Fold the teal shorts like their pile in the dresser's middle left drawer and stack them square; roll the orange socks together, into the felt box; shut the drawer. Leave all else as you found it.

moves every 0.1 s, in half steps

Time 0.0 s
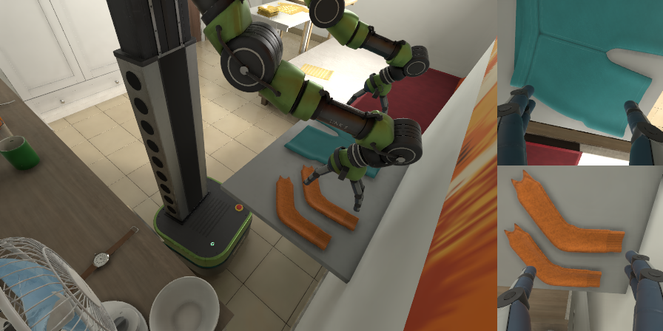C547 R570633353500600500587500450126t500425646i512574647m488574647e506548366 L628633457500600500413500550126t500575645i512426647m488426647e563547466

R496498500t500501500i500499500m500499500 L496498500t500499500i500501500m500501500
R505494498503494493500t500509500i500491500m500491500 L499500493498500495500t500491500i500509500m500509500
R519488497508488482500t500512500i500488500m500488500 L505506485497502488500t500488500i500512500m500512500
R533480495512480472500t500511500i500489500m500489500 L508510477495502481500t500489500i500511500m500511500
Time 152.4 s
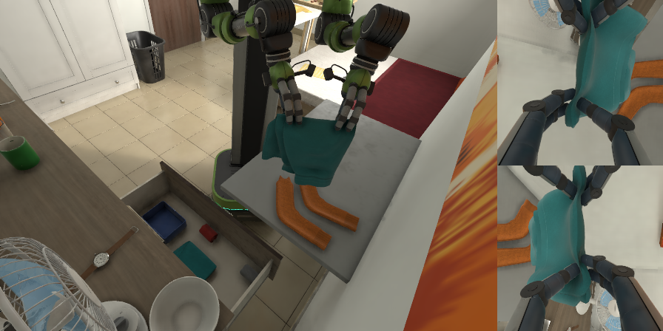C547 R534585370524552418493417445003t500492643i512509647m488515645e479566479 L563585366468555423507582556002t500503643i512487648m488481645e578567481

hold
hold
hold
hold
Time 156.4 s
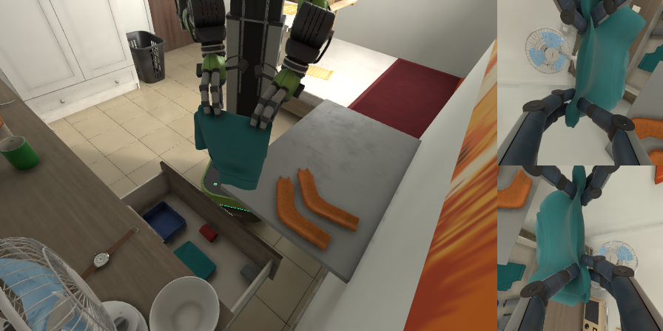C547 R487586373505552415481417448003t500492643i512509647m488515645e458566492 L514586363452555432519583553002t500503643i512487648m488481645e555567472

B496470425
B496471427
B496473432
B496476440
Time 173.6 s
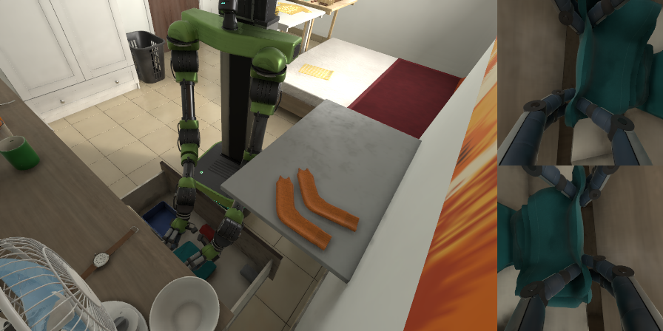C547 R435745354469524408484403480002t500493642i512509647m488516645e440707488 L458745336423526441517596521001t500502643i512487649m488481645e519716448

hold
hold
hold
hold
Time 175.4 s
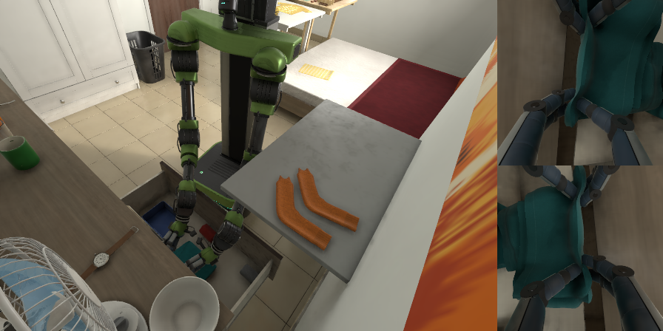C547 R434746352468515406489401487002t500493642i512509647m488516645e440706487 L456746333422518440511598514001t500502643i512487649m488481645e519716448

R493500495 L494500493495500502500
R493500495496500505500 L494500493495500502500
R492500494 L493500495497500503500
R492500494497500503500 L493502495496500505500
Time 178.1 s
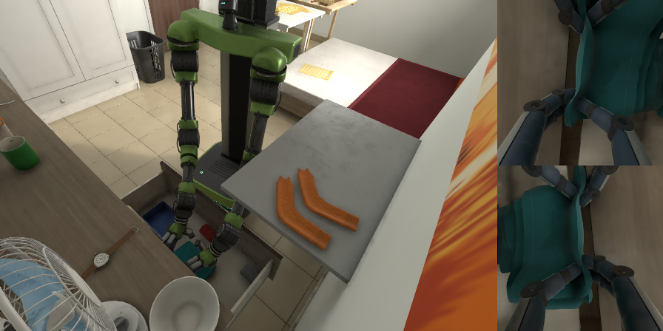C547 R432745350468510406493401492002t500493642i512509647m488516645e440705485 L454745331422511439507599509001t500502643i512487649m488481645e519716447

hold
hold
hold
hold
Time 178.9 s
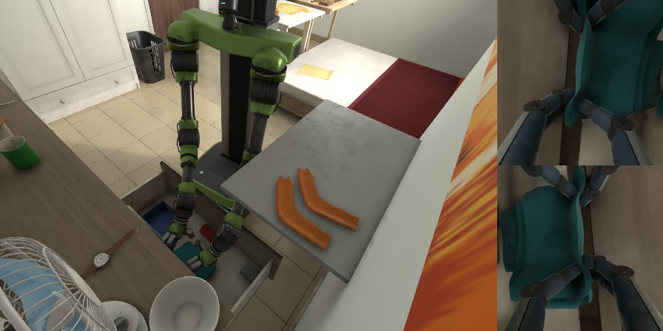C547 R432745350468510406493401492002t500493642i512509647m488516645e440705485 L454745331422511439507599509001t500502643i512487649m488481645e519716447

hold
hold
hold
hold
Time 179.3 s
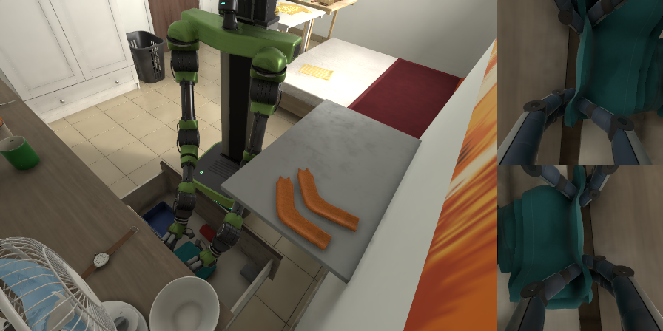C547 R432745350468510406493401492002t500493642i512509647m488516645e440705485 L454745331422511439507599509001t500502643i512487649m488481645e519716447

hold
hold
hold
hold
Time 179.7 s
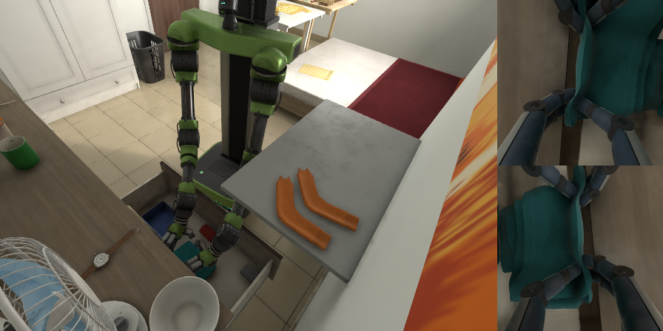C547 R432745350468510406493401492002t500493642i512509647m488516645e440705485 L454745331422511439507599509001t500502643i512487649m488481645e519716447

hold
hold
hold
hold
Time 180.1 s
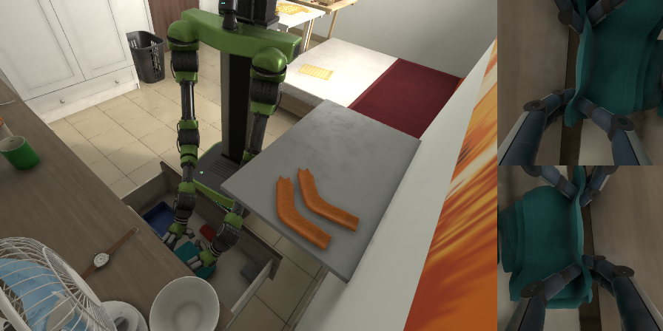C547 R432745350468510406493401492002t500493642i512509647m488516645e440705485 L454745331422511439507599509001t500502643i512487649m488481645e519716447

hold
hold
hold
hold
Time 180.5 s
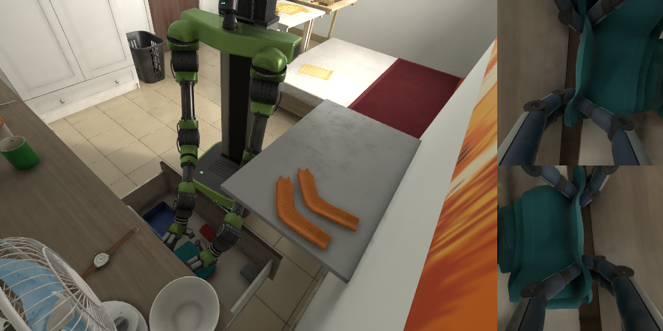C547 R432745350468510406493401492002t500493642i512509647m488516645e440705485 L454745331422511439507599509001t500502643i512487649m488481645e519716447

R502502505 L503502503
R503506508503500499500 L506506507501500498500
R507512509503500497500 L507510509503500497500
R507512509503500497500 L507510509504500495500
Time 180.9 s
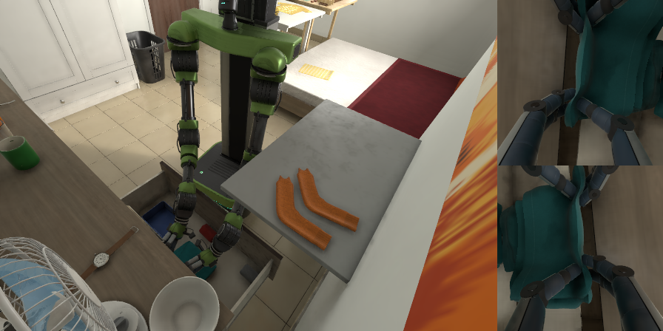C547 R432746350468511406493401491002t500493642i512509647m488516645e440705486 L455746332422512439508599509001t500502643i512487649m488481645e519716448

R509512510506500496500 L509510510507500494500
R510512513507500494500 L510512511507500494500
R510512513509500493500 L510512511509500493500
R509514515510500491500 L511514514509500493500
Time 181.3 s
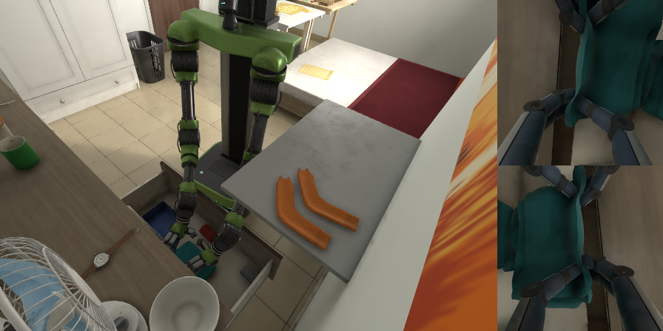C547 R434748352468515406490401487002t500493642i512509647m488516645e441705486 L456749333422517439511598514001t500502643i512487649m488481645e519716448

R509514515510500491500 L510514513510500491500
R511516516510500491500 L511516516510500491500
R513518516511500490500 L513518516512500488500
R515522520515500487500 L515522520515500485500
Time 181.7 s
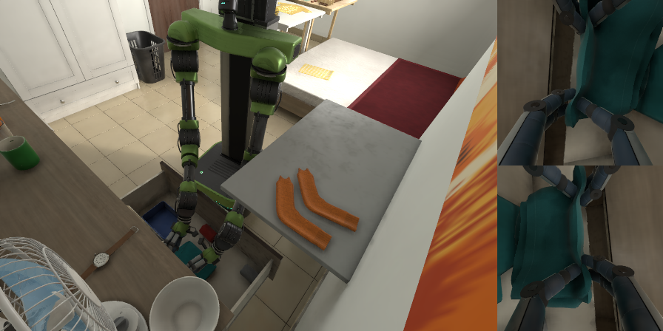C547 R436752354469522408485403481002t500493642i512509647m488516645e441706487 L458752335423524441516597519001t500502643i512487649m488481645e519717449

R516524522518500484500 L517524521518500484500
R517526525521500483500 L519526521521500483500
R516526524521500481500 L519526521521500483500
R516526522521500481500 L519526521521500483500
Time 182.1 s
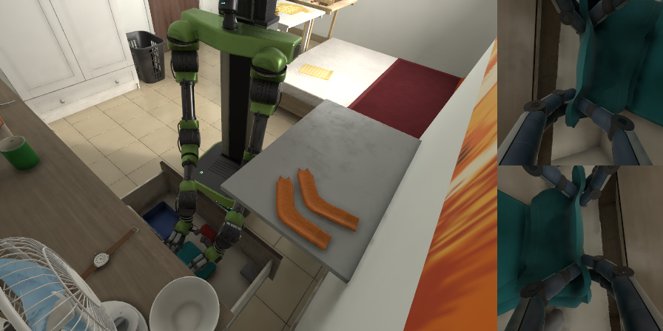C547 R439756358471535411477407471002t500493642i512509647m488516645e441706487 L461756339426537444524592530001t500502643i512487649m488481645e519716449

R516526522521500483500 L518526523521500483500
R516526522522500484500 L516526522521500481500
R516526522522500484500 L516528522521500481500
R515524522521500483500 L517526521521500483500
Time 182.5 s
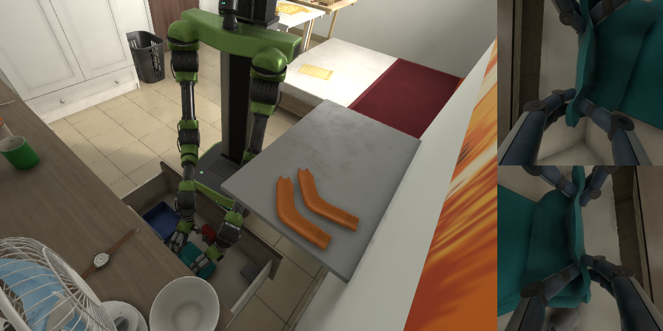C547 R441761361475548416468414461002t500493642i512509647m488516645e440705486 L464761342430551449533585540001t500502643i512487649m488481645e519716447

R511518516515500487500 L513518515515500487500
R506510511
hold
hold
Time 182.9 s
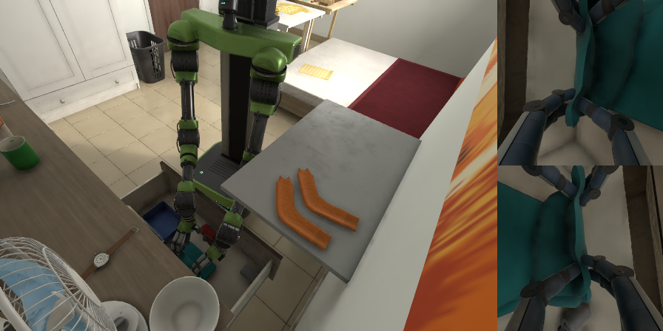C547 R443764363478554419463418455002t500493643i512509647m488516645e440705485 L465764344433558453537581546001t500502643i512487649m488481645e518715446

hold
hold
R492482494492500508500 L494482493492500508500
R487466485483500514500 L487466485483500514500
R480454480476500520500 L481452479476500520500
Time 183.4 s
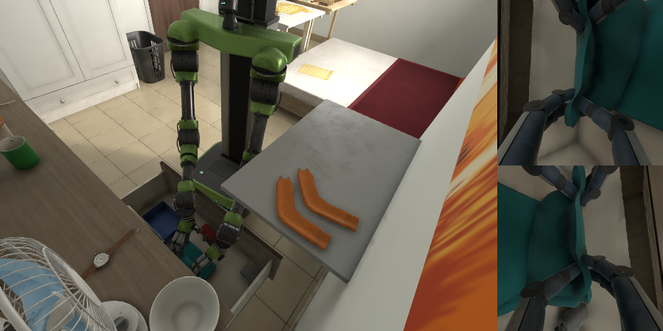C547 R442762362477551417466416458002t500493643i512509647m488515645e440705486 L465762343432554451535583543001t500502643i512487649m488481645e518715447

R479448478473500521500 L479448478473500521500
R478446475473500523500 L478444475473500523500
R480446476473498521500 L480446476473500523500
R481452479475498522500 L481450479475500522500
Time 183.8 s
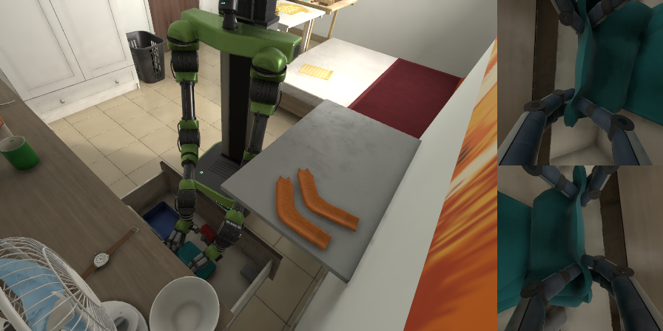C547 R439754358472535411476407471002t500493642i512509647m488516645e441706488 L461754339426538444525592530001t500502643i512487649m488481645e519716449

R483460484476500520500 L484458482476500520500
R485464485477500518500 L486464483479500519500
R487466485478500516500 L487466484479500519500
R487466485479500517500 L487466484479500517500
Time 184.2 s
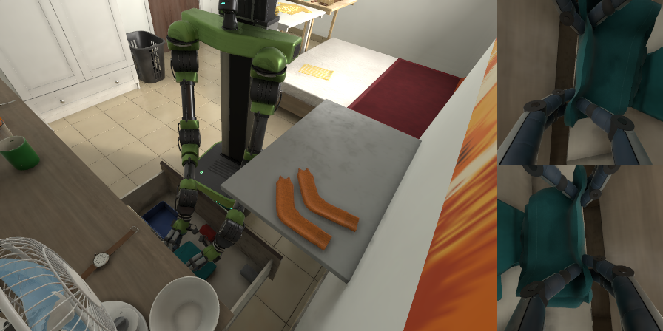C547 R436747354469521407486402483002t500493642i512509647m488516645e441707489 L458747336423523441514597518001t500502643i512487649m488481645e520717450

R487468485479500517500 L487466485479500517500
R486468487479500517500 L487466485479500517500
R486468487480500515500 L487468485479500517500
R489476491484500511500 L491476490
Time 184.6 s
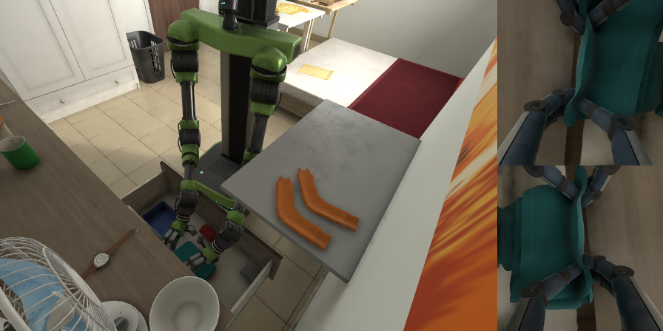C547 R434742352468507405495400494002t500493642i512509647m488516645e441707488 L456742333421509439505600507001t500502643i512487649m488481645e520717450

R493484495491500507500 L496486494491500507500
hold
R499496502 L500496500
hold
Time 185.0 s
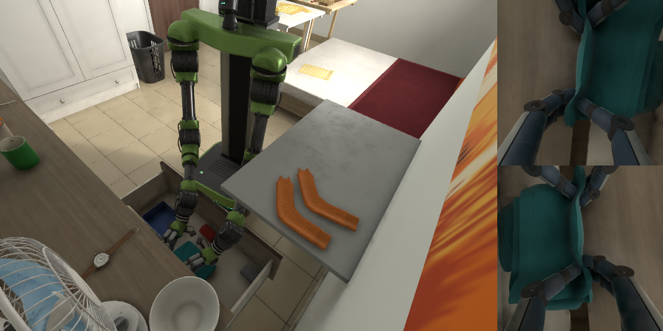C547 R433740351468503405498400498002t500493642i512509647m488516645e441707488 L456741332421504439502600504001t500502643i512487649m488481645e520717450

hold
hold
hold
hold
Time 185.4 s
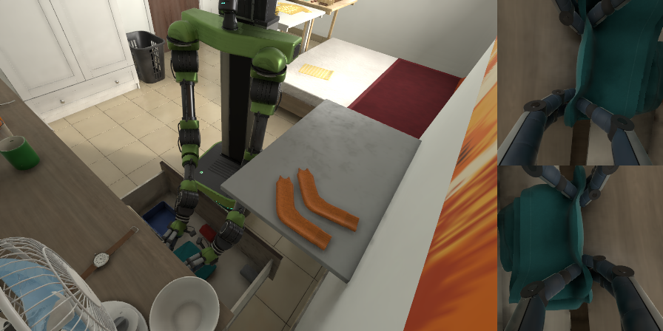C547 R433741351468503405498400498002t500493642i512509647m488516645e441707488 L456741332421504439502600504001t500502643i512487649m488481645e520717450

hold
hold
hold
hold
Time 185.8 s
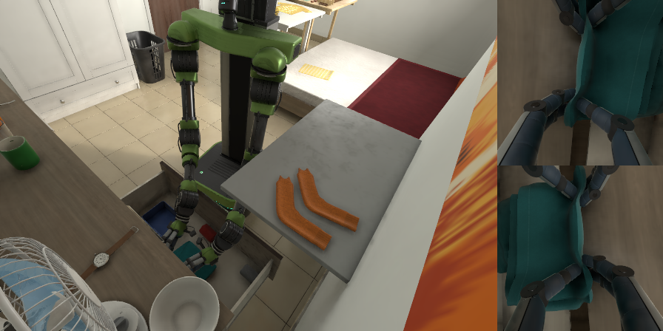C547 R433741351468503405498400498002t500493642i512509647m488516645e441707488 L456741332421504439502600504001t500502643i512487649m488481645e520717450

hold
hold
hold
hold
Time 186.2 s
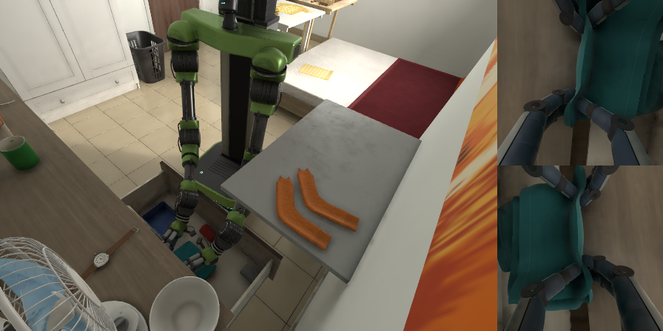C547 R433741351468503405498400498002t500493642i512509647m488516645e441707488 L455741332421504439502600504001t500502643i512487649m488481645e520717450

hold
hold
hold
hold
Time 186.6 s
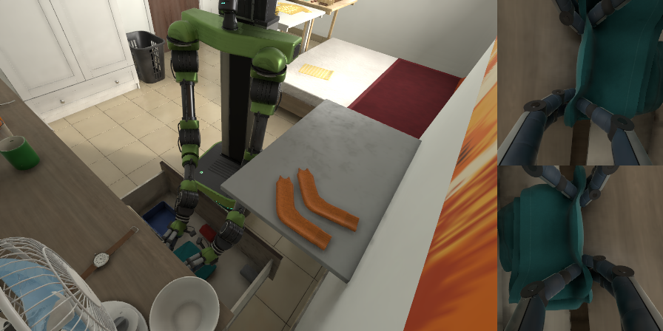C547 R433741351468503405498400498002t500493642i512509647m488516645e441707488 L455741332421504439502600504001t500502643i512487649m488481645e520717450

hold
R499508502 L499508502
R498520504503502499500 L499518502501498498500
R498530504 L499528502
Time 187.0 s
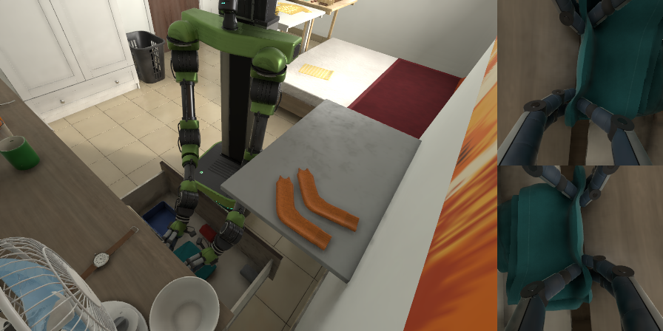C547 R433742351468503405498400497002t500493642i512509647m488516645e441706488 L455742332421504439502600504001t500502643i512487649m488481645e520717450

R498530504 L497530501502498496500
R496526498501500498500 L496526498
R492520494501500498500 L492518492
R489514491501500498500 L491514490501500498500
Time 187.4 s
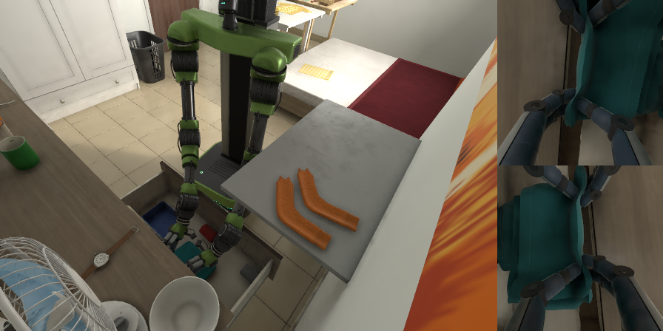C547 R433747351467504406497400496002t500493642i512509647m488516645e441705486 L455747332422506438504600505001t500502643i512487649m488481645e519717449

R489512491503500499500 L490512489
R489512491503500499500 L490512489503500499500
R490512489 L490510489503500499500
R491510492503500497500 L491510492503500497500
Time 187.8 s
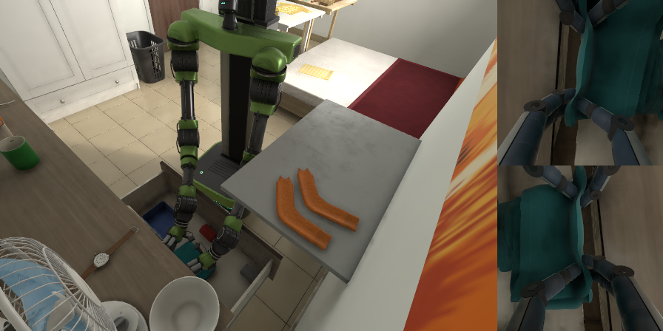C547 R431749349467506406497400495002t500493642i512509647m488516645e440702483 L453749330421507438504600506001t500502643i512487649m488481645e518715446

R493510495504500495500 L495508496504500495500
R499508502507500494500 L502508501505500493500
R505512509509500493500 L508512508508500492500
R509514515510500491500 L510514513510500491500
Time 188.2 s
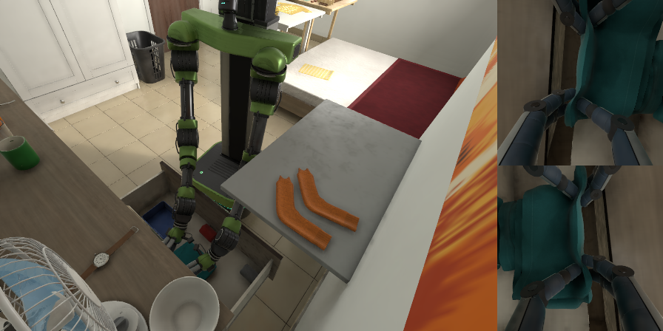C547 R431751348467510406494401492002t500493642i512509647m488516645e440701481 L453751329422511439507599509001t500502643i512487649m488481645e518714445

R512516518511500490500 L513516516511500490500
R515520520514500489500 L514518517514500489500
R518522523516500487500 L519522521517500486500
R519526526517500486500 L520526524518500484500
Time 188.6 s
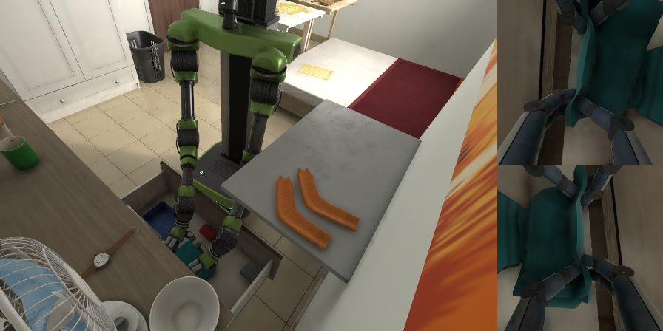C547 R433755351468519407488402484002t500493642i512509647m488516645e440702483 L455755332423520440513598516001t500502643i512487649m488481645e518715446

R519526526518500484500 L521526527518500484500
R521526527518500484500 L521528527518500484500
R521526527520500485500 L521528527518500484500
R521526527520500485500 L522528525520500485500
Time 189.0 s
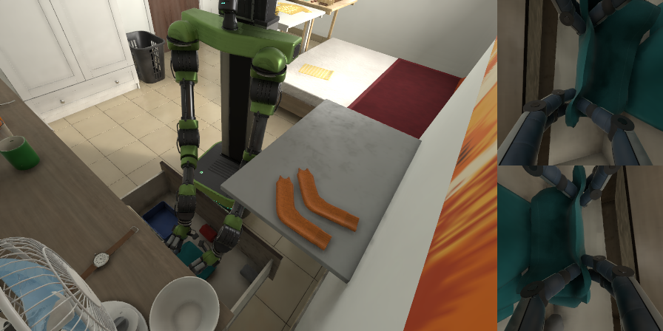C547 R436759354470529409480405476002t500493642i512509647m488516645e441704484 L458759336425532442521595525001t500502643i512487649m488481645e518715447

R519526526520500485500 L520526524518500484500
R517522525518500484500 L518522523518500484500
R516520522515500485500 L516520522517500486500
R515518522515500487500 L517518521515500487500
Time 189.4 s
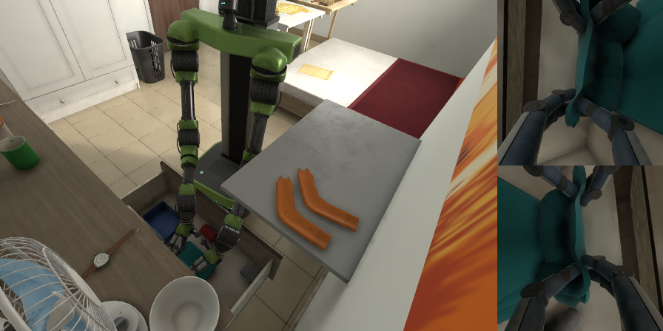C547 R439764359473542414471411465002t500493642i512509647m488516645e441704485 L462764340428545447529589536001t500502643i512487649m488481645e518715447

R515516520515500487500 L515516520515500487500
R515516520514500489500 L516516518515500487500
R514514519514500489500 L514514517514500489500
R509510515 L511510514510500491500
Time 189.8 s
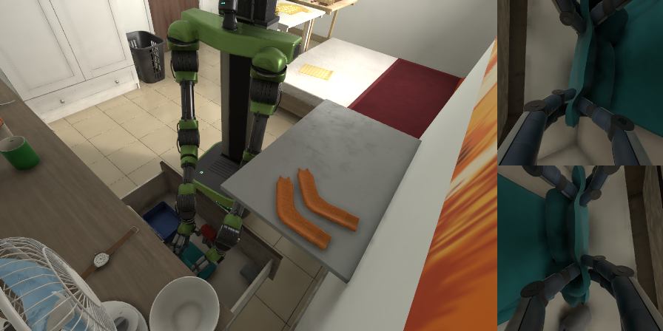C547 R442767362476551417466416458002t500493642i512509647m488516645e440704484 L464767343432554451535583543001t500502643i512487649m488481645e518715446

R505504509
hold
hold
hold
R505502509507500494500 L506502507504500495500
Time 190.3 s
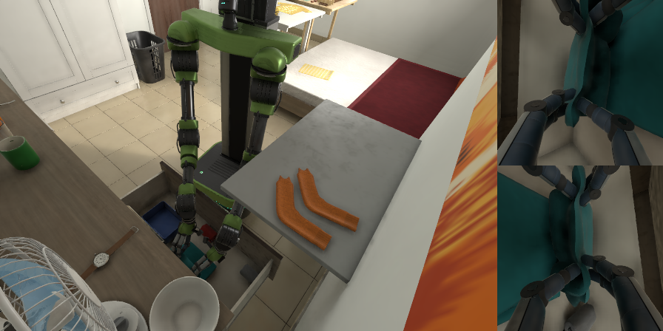C547 R443768363477553418464417456002t500493642i512509647m488516645e440704484 L465768344433557452537581545001t500502643i512487649m488481645e518715446

R511506516511500490500 L511506514510500491500
R515510522515500487500 L515510520514500489500
R516512522516498487500 L517512521515500487500
R516512522516498487500 L516514522515500487500
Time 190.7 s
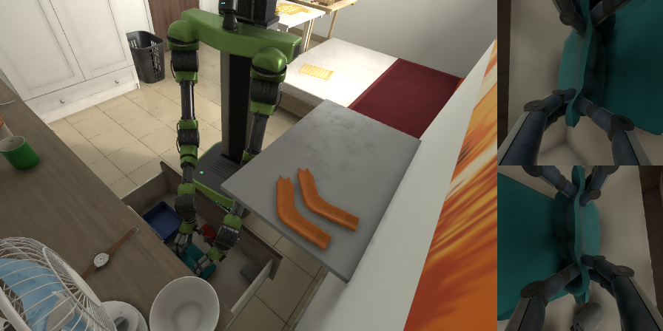C547 R445770365481560422460423451002t500493643i512509647m488516645e440704484 L467770347436563456541576550001t500502643i512487649m488481645e518715446

R516512522517498486500 L517514521515500487500
R515514522517500486500 L517514521516500487500
R515516522515500487500 L517514521515500487500
R515516522515500487500 L515516520515500487500
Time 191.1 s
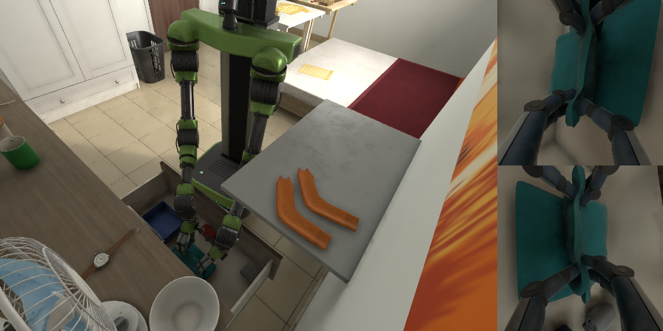C547 R448773369486568428454431444002t500493643i512509647m488515645e440703483 L470773350440571462546569556001t500502643i512487649m488481645e518714445

R515516522514500489500 L515518520515500487500
R515516520514500489500 L516518518515500487500
R514516519514500489500 L514516517514500489500
R510510513510500491500 L511510514510500491500m500509497
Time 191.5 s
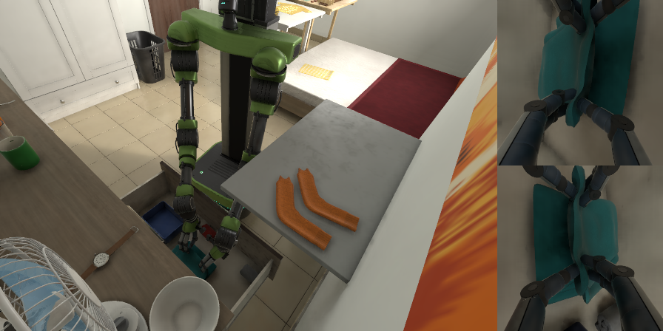C547 R450776372490574434450439439002t500493643i512509647m488515645e440702482 L472777353445577468550561561001t500502643i512487649m488481645e517714443

R505504509
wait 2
L500498500
hold
R500500504503500499500 L501500503
